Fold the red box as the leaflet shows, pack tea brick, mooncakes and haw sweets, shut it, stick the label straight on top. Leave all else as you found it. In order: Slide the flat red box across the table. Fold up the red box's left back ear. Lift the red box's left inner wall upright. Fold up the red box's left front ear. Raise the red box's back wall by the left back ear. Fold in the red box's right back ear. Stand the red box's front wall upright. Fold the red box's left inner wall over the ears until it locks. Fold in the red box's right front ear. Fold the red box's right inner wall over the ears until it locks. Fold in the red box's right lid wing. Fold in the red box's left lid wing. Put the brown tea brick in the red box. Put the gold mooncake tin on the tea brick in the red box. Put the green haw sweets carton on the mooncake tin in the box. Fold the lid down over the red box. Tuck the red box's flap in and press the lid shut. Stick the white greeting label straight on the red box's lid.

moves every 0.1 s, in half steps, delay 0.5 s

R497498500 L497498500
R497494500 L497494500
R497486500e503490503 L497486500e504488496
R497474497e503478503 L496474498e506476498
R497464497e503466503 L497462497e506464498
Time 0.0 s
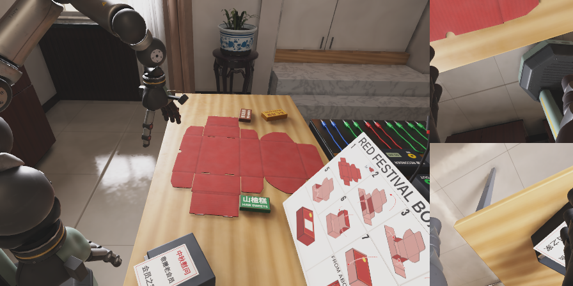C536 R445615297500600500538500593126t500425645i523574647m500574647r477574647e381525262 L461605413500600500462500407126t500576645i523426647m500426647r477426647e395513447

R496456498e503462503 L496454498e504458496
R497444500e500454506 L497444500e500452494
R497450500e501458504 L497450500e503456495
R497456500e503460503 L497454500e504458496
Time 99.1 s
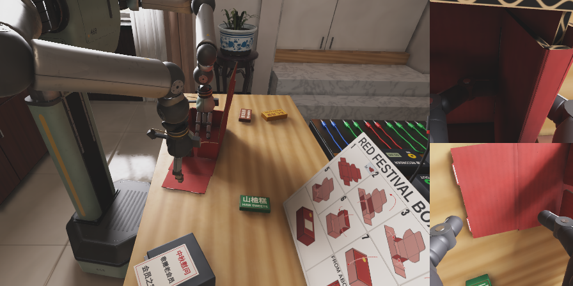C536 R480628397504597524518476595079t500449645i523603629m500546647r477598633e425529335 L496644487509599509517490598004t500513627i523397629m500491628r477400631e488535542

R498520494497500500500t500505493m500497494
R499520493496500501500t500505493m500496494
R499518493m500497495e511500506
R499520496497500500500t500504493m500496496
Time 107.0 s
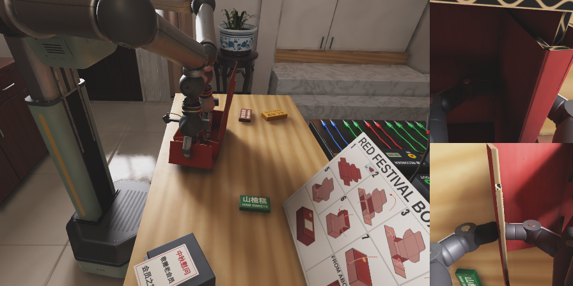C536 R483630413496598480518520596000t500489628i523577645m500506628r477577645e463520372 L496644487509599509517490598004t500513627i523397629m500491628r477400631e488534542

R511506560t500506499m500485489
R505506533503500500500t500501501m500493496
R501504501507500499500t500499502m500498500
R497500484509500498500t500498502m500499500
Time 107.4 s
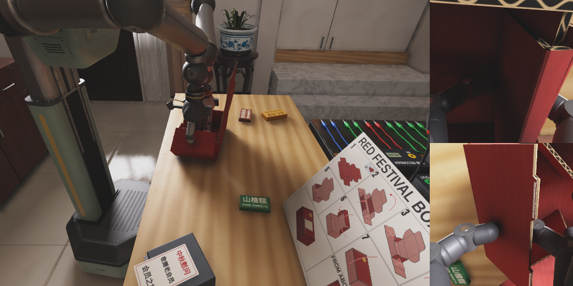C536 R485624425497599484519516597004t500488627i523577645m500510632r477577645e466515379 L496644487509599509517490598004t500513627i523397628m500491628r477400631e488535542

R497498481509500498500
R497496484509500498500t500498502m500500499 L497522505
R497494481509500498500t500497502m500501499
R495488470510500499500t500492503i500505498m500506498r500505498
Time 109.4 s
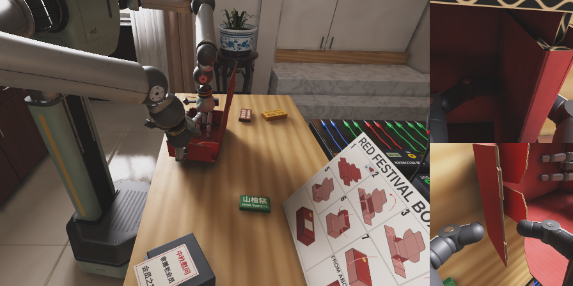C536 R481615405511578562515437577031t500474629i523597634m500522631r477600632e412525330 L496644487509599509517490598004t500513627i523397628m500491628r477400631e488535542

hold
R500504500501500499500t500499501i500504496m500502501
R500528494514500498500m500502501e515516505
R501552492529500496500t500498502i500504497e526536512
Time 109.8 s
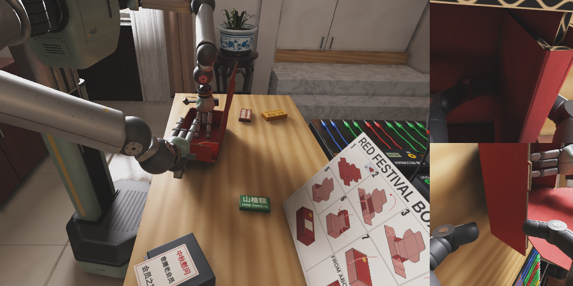C536 R480619399515558580511418557043t500468629i523597634m500529631r477599632e406531328 L496644487509599509517490598004t500513627i523397628m500491628r477400631e488535542

R501560492533500495500i500502498m500503503e530554516
R499556499530500495500i500504496e527564519
R503534527520502496500t500499501i500502498e519548515
R508510554510502496500t500499501
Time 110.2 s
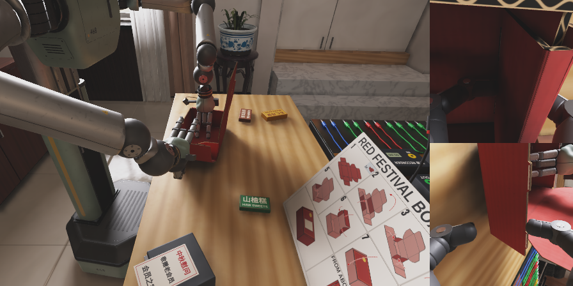C536 R480619399515557581510418556047t500467629i523600632m500531631r477599632e406531328 L496644487509599509517490598004t500513627i523397628m500491628r477400631e488535542

R513498569513500497500t500499501
R513498569516500497500
R512496564514502498500
R511492560
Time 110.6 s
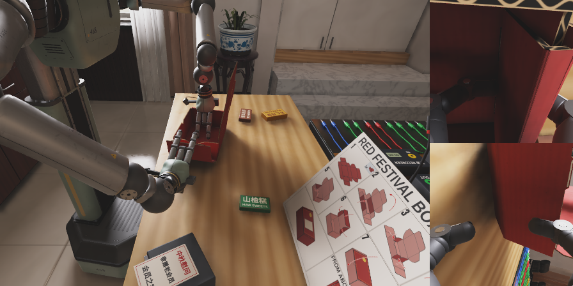C536 R480630398516537591507407536052t500465631i523601630m500535634r477599632e412542331 L496644487509599509517490598004t500513627i523397628m500491628r477400631e488535542

R510484550490500501500
R508478539474500504500t500499501m500500501
R506476534466500506500
R505480539463500506500t500498502m500501502e521448497
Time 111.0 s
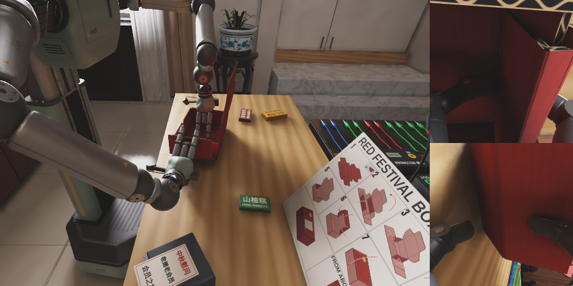C536 R483631411517527595505404526053t500464633i523603629m500535634r477599632e416549334 L496644487509599509517490598004t500513627i523397628m500491628r477400631e488535542

R505484541463500506500t500499501m500502502
R506486543464500505500t500499502m500502503
R506492543464500502500t500500501m500503503
R506496540463500501500t500500501
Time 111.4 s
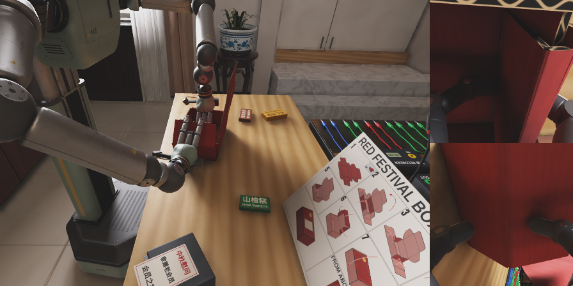C536 R485628421518532593506405531053t500464633i523603629m500535635r477599632e418547335 L496644487509599509517490598004t500513627i523397628m500491628r477400631e488535542

R504506529462502499500t500499501
R502514517463502498500t500501500
R502520514465502496500m500499500e553478533
R502524511463502495500t500501499m500498498r500503497e554484537
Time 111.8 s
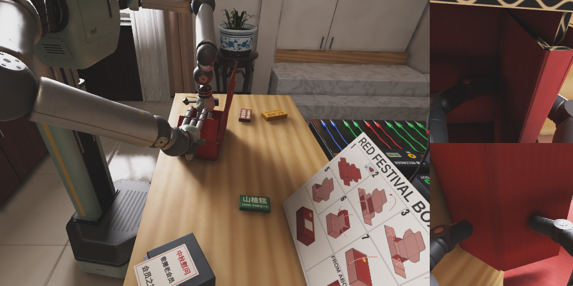C536 R486625429516556581510417555056t500462635i523603629m500536637r477599632e423538335 L496644487509599509517490598004t500513627i523397628m500491628r477400631e488535542

R502528509465504494500t500503499i500499501m500495499e551494540
R502534509467506489500t500505499i500497503m500493499r500501499e553498544
R504534504471506488500i500495504r500501499
R503530500475504487500r500501499
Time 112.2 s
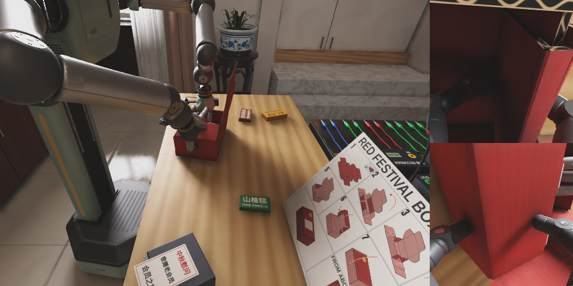C536 R487627434517577562510436576060t500461636i523603629m500538638r477600632e432533339 L496644487509599509517490598004t500513627i523397628m500491628r477400631e488535542

R503526500480504486500i500498502
R501524499482504486500t500502500i500498501
R502518496486504491500t500502499m500498499r500502498
R502514496489504491500
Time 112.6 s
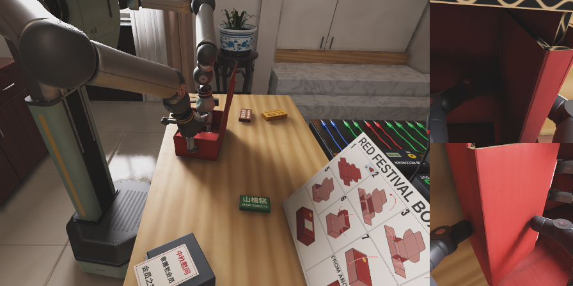C536 R488632435523589539510458590055t500463635i523602629m500535637r477599633e443530348 L496644487509599509517490598004t500513627i523397628m500491628r477400631e488535542

R502510496491504490500m500498499
R502510496492502491500t500501499m500497498
R500508494495500491500i500500501
R501506492498500491500t500501499r500503497
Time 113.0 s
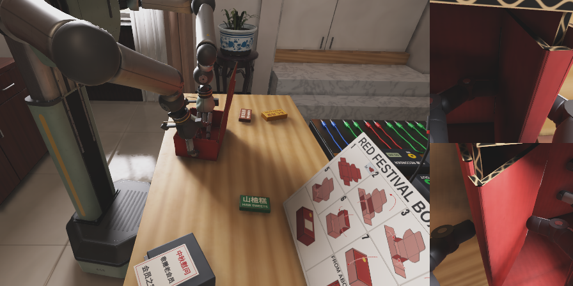C536 R488638434533591524509472596049t500466634i523598633m500532637r477597634e450532354 L496644487509599509517490598004t500513627i523397628m500491628r477400631e488535542

R501506492498500491500t500501499i500499501m500497498
R501504492501500492500t500502499i500499500m500496498
R500504494506498492500t500502499i500501499m500495498r500503497
R498504494512494492500t500502498i500497502m500494497e459518459
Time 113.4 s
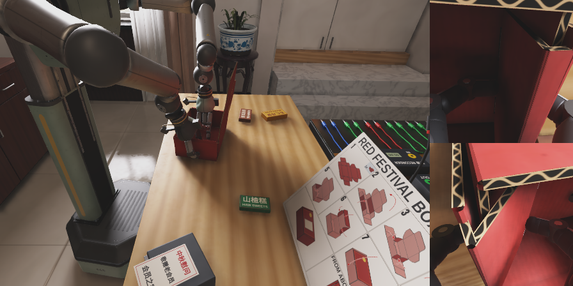C536 R489640433540590516509478597046t500467633i523596634m500531636r477595635e452534357 L496644487509599509517490598004t500513627i523397628m500491628r477400631e488535542

R496502493517490493500t500502498m500493497r500503497e437528444
R498500491522488491500t500506496m500490493e427530442
R499498493516492494500m500490493r500504497e451516463
Rt500507497i500499501m500486493r500504497
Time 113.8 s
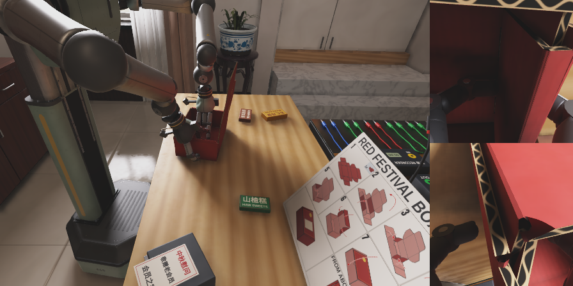C536 R489641432546588515508479597045t500468631i523596635m500531634r477594636e450536355 L496644487509599509517490598004t500513627i523397628m500491628r477400631e488535542

Rt500507499i500498501
Ri500498501m500487495r500502498
Rt500505499i500498501m500487494
Rt500505499i500499501m500486494r500501499
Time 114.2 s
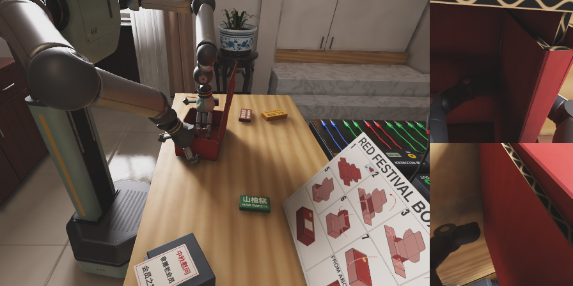C536 R489641431549582528500467595040t500471629i523593636m500529633r477592638e439541345 L496644487509599509517490598004t500513627i523397628m500491628r477400631e488535542

Rt500506498i500499501m500485493
Rt500506498i500498501m500483493
R500500497t500507498i500498501m500482492r500503498
Rt500508497i500498501m500482491
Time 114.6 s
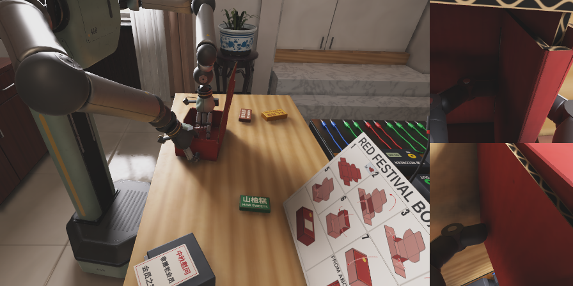C536 R489641431550581531499465594028t500478627i523591638m500524630r477594636e437542344 L496644487509599509517490598004t500513627i523397628m500491628r477400631e488535542

Rt500509496i500498501m500481490r500502498
Rt500510496m500480489
Rt500510496i500498501 L497522505
Rt500511496i500498501m500479489r500496503
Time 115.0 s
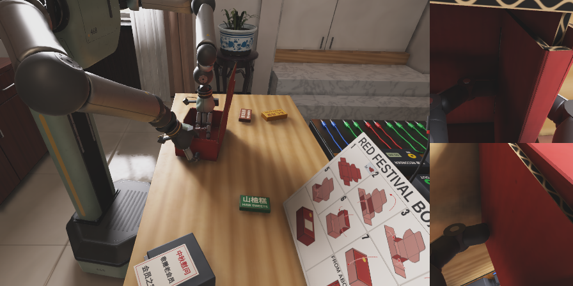C536 R489641431550581530499466594026t500480627i523590639m500523630r477592638e437542344 L496644487509599509517490598004t500513627i523397628m500491628r477400631e488535542

Rt500512495i500498502m500479488r500494504
Ri500498502m500478487
hold
Rt500513494i500497501m500478486r500497501
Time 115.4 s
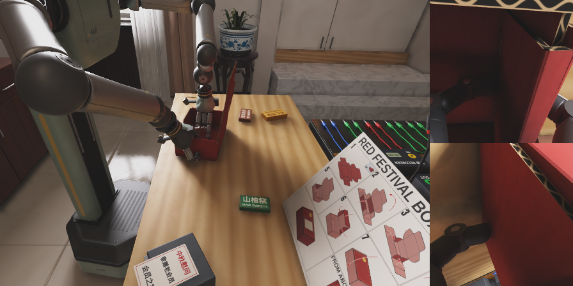C536 R489641431550582530499466594023t500481627i523588640m500521631r477593637e437542344 L496644487509599509517490598004t500513627i523397628m500491628r477400631e488535542

hold
R500500500506496498500t500513493i500498501m500477485r500496502
R499502499509496498500t500514493i500498501m500476484r500496502
R499504499509496498500
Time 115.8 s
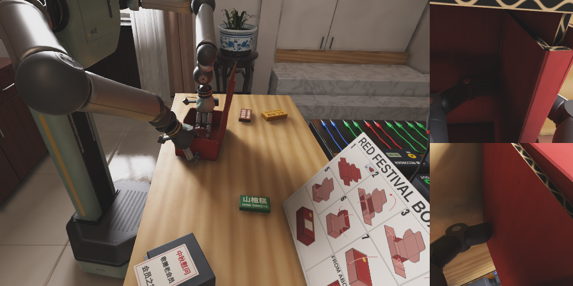C536 R489641431550582529500466594020t500481627i523587641m500520631r477589640e437542344 L496644487509599509517490598004t500513627i523397628m500491628r477400631e488535542

R499506499509494498500t500514492i500497502m500475483r500497502
hold
Rt500515492i500496502m500475482r500498501
R497506497509496498500t500516491m500474481r500498501
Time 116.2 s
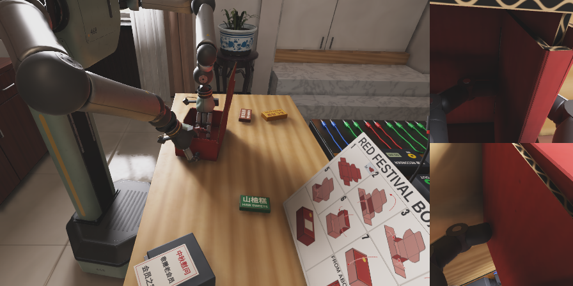C536 R489641431550582530499466594019t500482627i523584642m500519631r477585641e437542344 L496644487509599509517490598004t500513627i523397628m500491628r477400631e488535542

hold
R499504499i500497501m500474480r500498501
hold
hold
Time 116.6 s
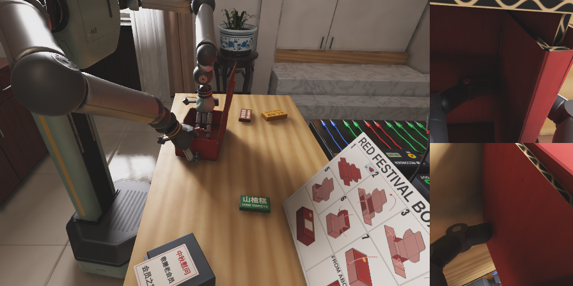C536 R489641431549581531499465594018t500482627i523583642m500518631r477582643e436542344 L496644487509599509517490598004t500513627i523397628m500491628r477400631e488535542

hold
hold
R499502499
R499500499
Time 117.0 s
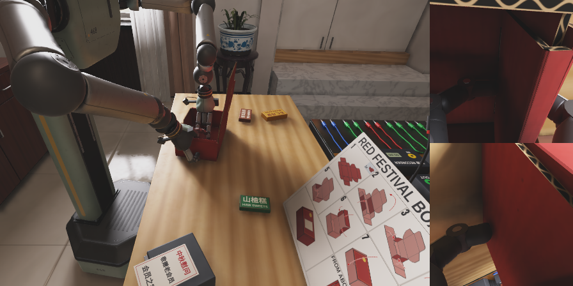C536 R489641431549581531499464593017t500482627i523581644m500517631r477580644e436542343 L496644487509599509517490598004t500513627i523397628m500491628r477400631e488535542

R499498499
hold
R499498499
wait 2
R499510499
R499524499
R499530499
R496534498i500497502m500479483r500499500
R496536498
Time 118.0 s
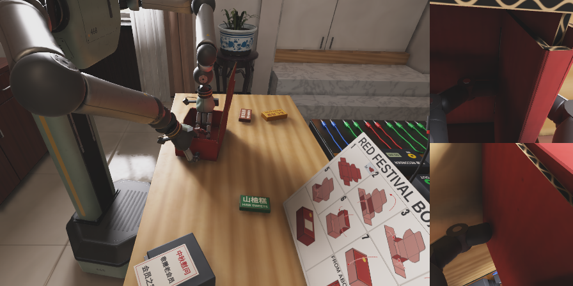C536 R489641431549581532499464593017t500482627i523580644m500517631r477579645e436542343 L496644487509599509517490598004t500513627i523397628m500491628r477400631e488535542

L497524505
hold
hold
Rt500514494m500483486
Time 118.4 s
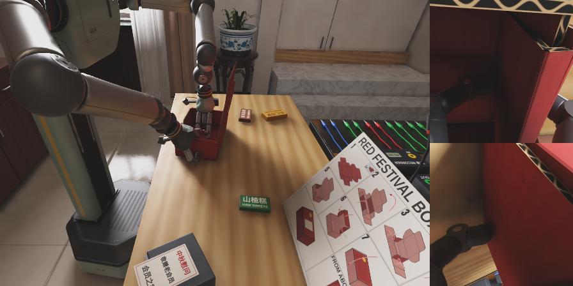C536 R489642431549581531500464593012t500483626i523581643m500512629r477579645e436542344 L496644487509599509517490598004t500513627i523397628m500491628r477400631e488535542

R496530498
R496520498 L498524507513500499500
R497512500
R497504500
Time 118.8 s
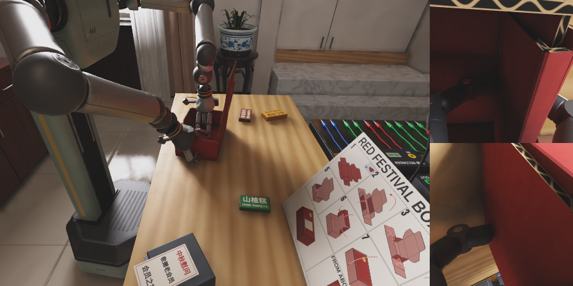C536 R489642430549582530502464593008t500483625i523580644m500509628r477578645e437542344 L496644487509599509517490598004t500513627i523397628m500491628r477400631e488535542

R497500500 L498522507
hold
hold
R499502501507492493500
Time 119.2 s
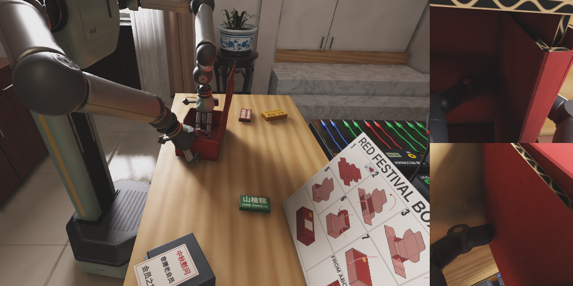C536 R489642430548582530502465594008t500484625i523580644m500509628r477578645e437542344 L496644487509599509517490598004t500513627i523397628m500491628r477400631e488535541

hold
hold
R500514500
R500528500
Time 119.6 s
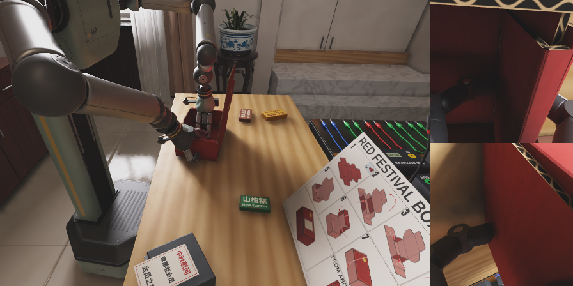C536 R489642430548582531501464593008t500484626i523580644m500509629r477578645e436542344 L496644487509599509517490598004t500513627i523397628m500491628r477400631e488535542

R499536499
R497542500
R497542500
L498524504
hold
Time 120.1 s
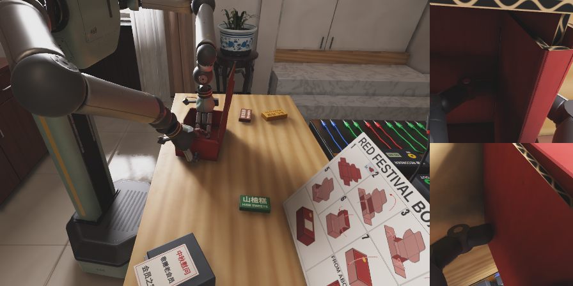C536 R489642430548582531500464593008t500483626i523580644m500509629r477578645e436542344 L496644487509599509517490598004t500513627i523397628m500491628r477400631e488535542

hold
R495544497t500511496m500488489
R495546497t500509498m500491492
R492548497t500508499m500494494
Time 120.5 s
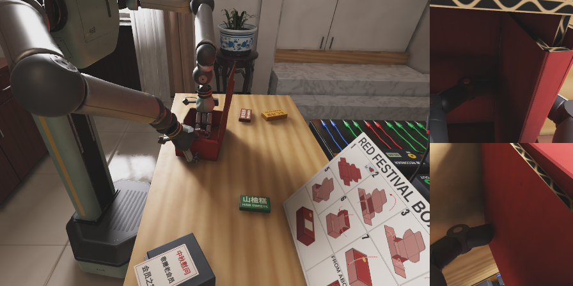C536 R489642430549582531502464593007t500483625i523580644m500508628r477578645e436543344 L496644487509599509517490598004t500513627i523397628m500491628r477400631e488535541

R490550495t500507500m500496495
R489552494t500506500m500497496
Rm500497497
R488552492t500505501m500498497
hold
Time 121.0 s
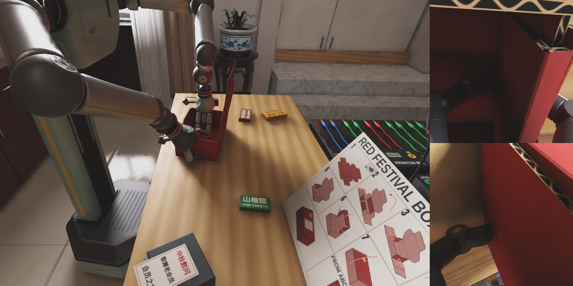C536 R489642431549581532501463593008t500482624i523580644m500508628r477578645e436543344 L496644487509599509517490598004t500513627i523397628m500491628r477400631e488535541

Rm500498498 L498524507
R488550495m500498498
Rt500503502i500498501m500499499e487524498
R488544495t500501501i500499500
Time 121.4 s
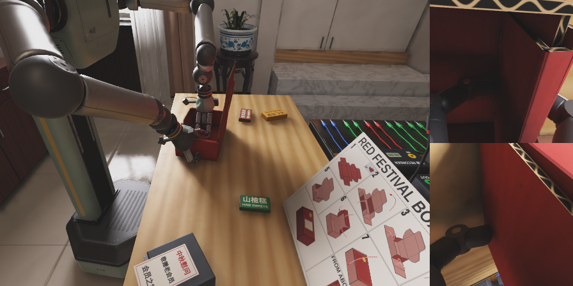C536 R489642431549581532501463593009t500482624i523580644m500509627r477578645e436543344 L496644487509599509517490598004t500513627i523397628m500491628r477400631e488535541

R489538494t500501500i500499500m500499500
R490532495t500501500i500499500
R492526494i500500501 L498524507
R493518495i500499501
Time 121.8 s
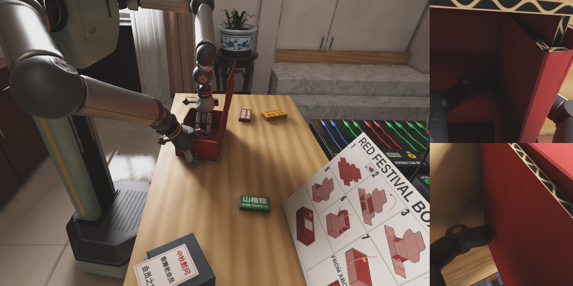C536 R489643431549581532501463593009t500482624i523580644m500509627r477578645e436543344 L496644487509599509517490598004t500513627i523397628m500491628r477400631e488535541

R496512496t500500499m500501500
R496508496t500498499m500503499
R497502497t500500499i500497501m500502500
R497498497t500497499m500504499 L498522507
